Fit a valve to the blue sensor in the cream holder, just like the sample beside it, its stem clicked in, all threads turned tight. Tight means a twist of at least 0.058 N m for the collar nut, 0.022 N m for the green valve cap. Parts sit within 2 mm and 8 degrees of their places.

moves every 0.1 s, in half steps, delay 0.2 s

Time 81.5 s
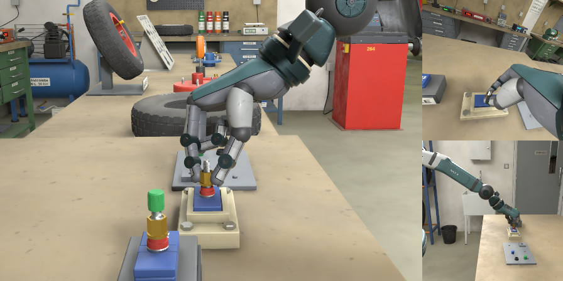C516 R498546377482592464411500545002t514534625i516559625m507544564e613459388

R494496492542448488500
R494494490552432490500t500498500m500500502
R498496488554426496500i499501500m500497504
R502496488554424504500m500499507
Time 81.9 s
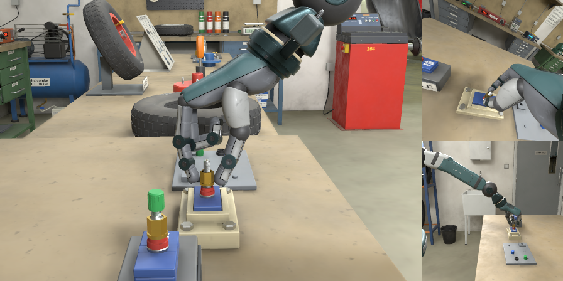C516 R498546377496599483402500518008t514531624i516563625m507544564e609461387

R504498488556424510500m500501505
R506500490554428518500t501500500m500500504
R508502492548436524500m500500502
R506500494536454520500m500500502
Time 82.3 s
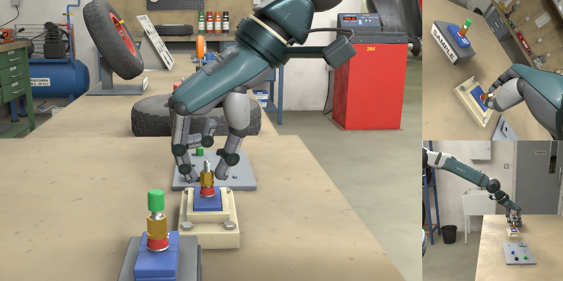C516 R498545376491597521407500464009t514530624i515564626m507543570e610460386

R502502498518478510500m500500502
R500502500
Rm499501502
hold
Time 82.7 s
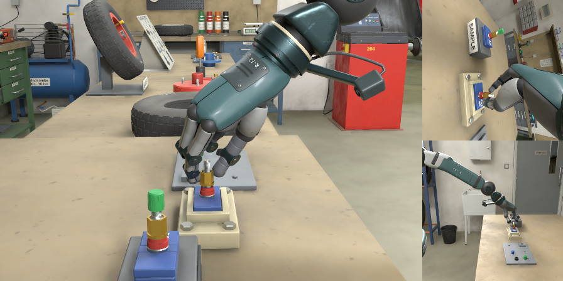C516 R498545376473589536420500440008t515530624i515564626m507543573e613460385

R500500498500498500500t500505500i500495500
R500500498504496502500
Rt500505500i501494500
R500500500498502500500t500500499i501494500
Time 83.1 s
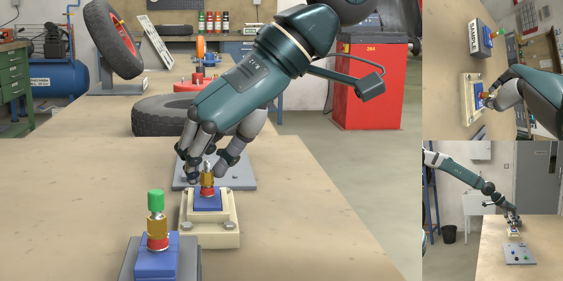C516 R498545376473589536421500439006t515532624i515562626m506544574e613459385

R498502502490512494500t500501500i500498500
R496502504482522488500t500506498i500495498m500500499
R494502506470538482500t501511497i501493497m500500497
R494500508456556480500t502513496i502491496
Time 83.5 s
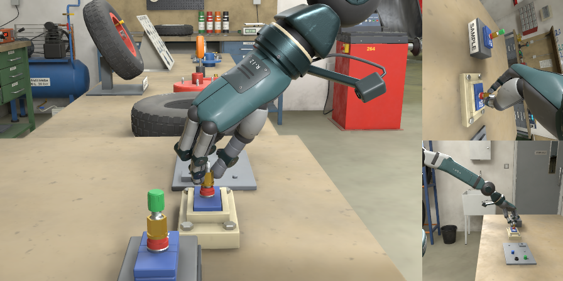C516 R498545376476591534418500443003t515532625i516558626m506544574e612460386

R494500508448570482500m500500497
R496502510444576486500t502511497m500500497
R498502512444578494500m500500497
R502504512442578504500i501491497m500500497
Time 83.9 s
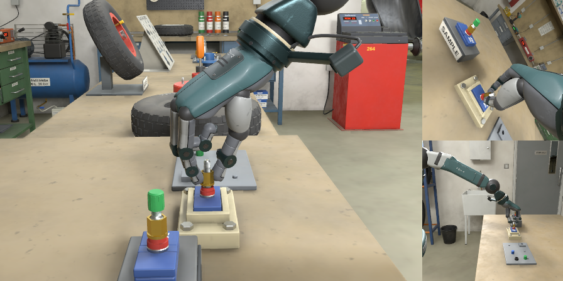C516 R498545376498600508402499482001t514535624i516558625m506544571e609461386

R506504510446572510500
R506504508452560514500t503511497m500500497
R504506506466540514500
R502504504484520508500
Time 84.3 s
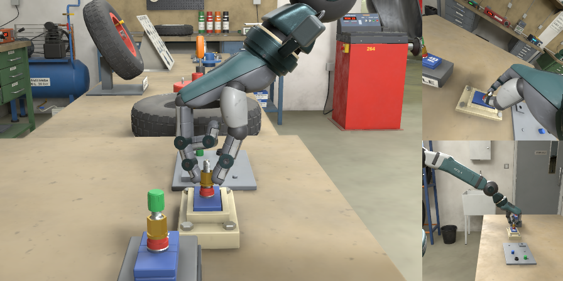C516 R498546377489595471406500535001t514535624i516558625m506544568e612460388

Rm500500497
R500502500500500500500
hold
R500500500502498498500t501505499i501495499
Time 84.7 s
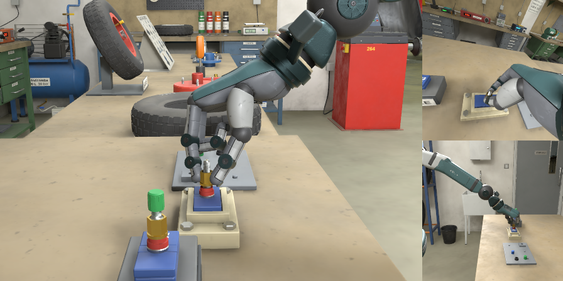C516 R498546377480590462412500547001t515535624i516558625m506544565e614459388

R498500500504494498500t500499500i500499500m500500502
R498500498510490496500t500498500i500502500
R498498496514484494500t500496500i500504500
R496498494526470490500
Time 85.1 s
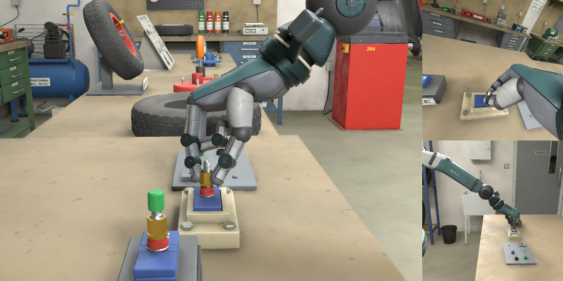C516 R498546377482591464411500545003t515533624i516559626m506544565e613459388

R494496492542448488500t500498500
R494494490552432490500i499501500m500500502
R498496490554426496500i499501500m500501504
R502496490556424504500i499501500m500499507
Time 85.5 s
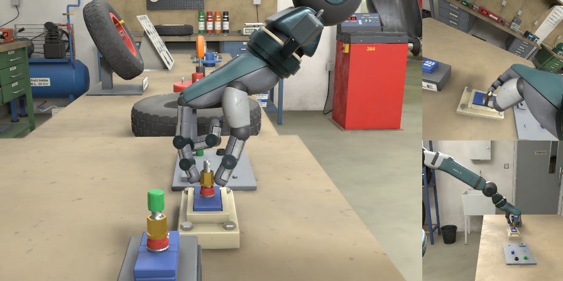C516 R498546377496598483402499518007t515531624i516562626m506544566e609461387

R504498488556422512500t500499500
R506500490552428518500m500499504
R508502492548436522500m500500502
R506502494536454518500
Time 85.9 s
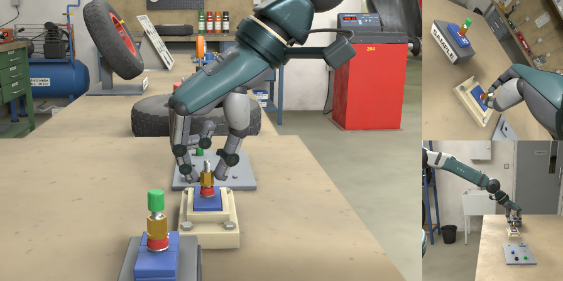C516 R498545376491597521407499463008t515530624i515563626m506543572e610460386

R502502496518478510500
R500500498
hold
hold
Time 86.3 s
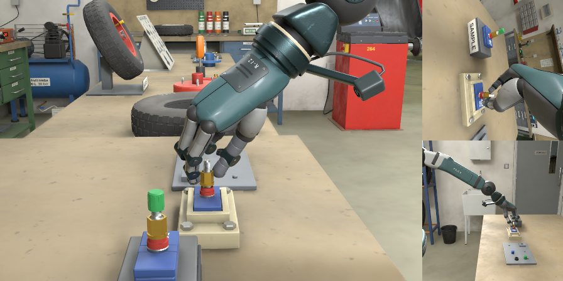C516 R498545376473589536420500440008t515530624i515563626m506543574e613460385

R500500500502498502500t500505500i501494500
R502502500504496504500
R502502500502498502500i501494500
R498500500496506496500t500499500i500494500
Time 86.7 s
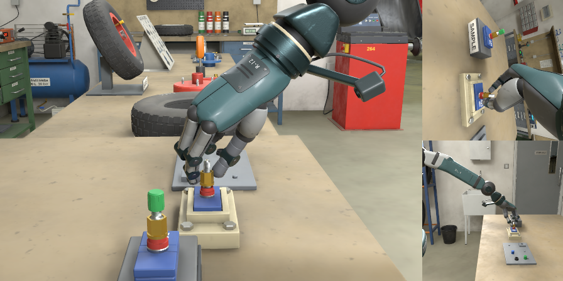C516 R498545376472589536421500439005t515532624i516561626m506543574e613459385

R496502502486516490500t500503499i500496498
R496502504476528486500t501508498i501493497m500500498
R494502506462548480500t502513496i502491496m500500497
R492500508450566478500t502511497
